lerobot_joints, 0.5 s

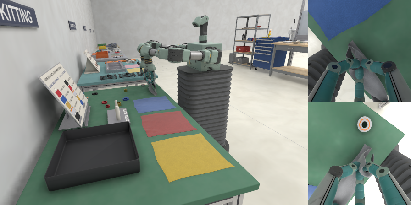R joints 100 24 -94 94 -113 110 34, 494 -89 100, -8 1 -100, -100 1 8, 0, tips 0 -6 147, 5 6 148, -9 6 145. L joints 98 23 -92 93 -116 114 32, 496 85 99, -8 1 -100, 100 0 -8, 3, tips 0 11 144, 6 -3 143, -10 -6 143. Torso joints 314. Base. Camera 799 1457 481, -21 -91 -37, -97 24 -5
{"right_j1.pos": 100.1, "right_j2.pos": 24.4, "right_j3.pos": -94.2, "right_j4.pos": 94.1, "right_j5.pos": -112.6, "right_j6.pos": 110.2, "right_j7.pos": 34.3, "right_grip.pos": 0, "right_thumb_x.pos": 0.0, "right_thumb_y.pos": -6.5, "right_thumb_z.pos": 147.0, "right_index_x.pos": 5.4, "right_index_y.pos": 5.9, "right_index_z.pos": 147.7, "right_middle_x.pos": -8.5, "right_middle_y.pos": 5.6, "right_middle_z.pos": 145.0, "left_j1.pos": 98.3, "left_j2.pos": 23.3, "left_j3.pos": -91.7, "left_j4.pos": 92.7, "left_j5.pos": -115.9, "left_j6.pos": 114.0, "left_j7.pos": 31.7, "left_grip.pos": 2, "left_thumb_x.pos": 0.0, "left_thumb_y.pos": 10.8, "left_thumb_z.pos": 144.0, "left_index_x.pos": 6.3, "left_index_y.pos": -3.3, "left_index_z.pos": 143.4, "left_middle_x.pos": -9.6, "left_middle_y.pos": -5.8, "left_middle_z.pos": 142.6, "t1.pos": 314.0, "forward.pos": 0.0, "left.pos": 0.0, "turn_left.pos": 0.0}

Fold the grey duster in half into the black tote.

{"right_j1.pos": 97.6, "right_j2.pos": 20.7, "right_j3.pos": -97.2, "right_j4.pos": 81.8, "right_j5.pos": -110.2, "right_j6.pos": 111.0, "right_j7.pos": 24.9, "right_grip.pos": 7, "right_thumb_x.pos": 0.0, "right_thumb_y.pos": 11.3, "right_thumb_z.pos": 136.5, "right_index_x.pos": -16.2, "right_index_y.pos": -9.4, "right_index_z.pos": 131.1, "right_middle_x.pos": 8.6, "right_middle_y.pos": -4.7, "right_middle_z.pos": 133.2, "left_j1.pos": 96.1, "left_j2.pos": 19.6, "left_j3.pos": -94.6, "left_j4.pos": 80.6, "left_j5.pos": -113.6, "left_j6.pos": 114.2, "left_j7.pos": 22.7, "left_grip.pos": 0, "left_thumb_x.pos": 0.0, "left_thumb_y.pos": -0.2, "left_thumb_z.pos": 138.1, "left_index_x.pos": -8.7, "left_index_y.pos": 4.8, "left_index_z.pos": 133.3, "left_middle_x.pos": 1.8, "left_middle_y.pos": 0.9, "left_middle_z.pos": 135.5, "t1.pos": 314.0, "forward.pos": -0.1, "left.pos": -0.2, "turn_left.pos": 0.0}
